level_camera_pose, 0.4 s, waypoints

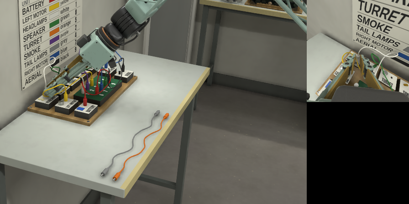R -277 730 1528, -70 71 -7, -9 1 100, 19. Camera 1577, 3 44 90, 100 -8 0
R431683632430571493491501600019

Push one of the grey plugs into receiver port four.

R432681632430571493491501600019
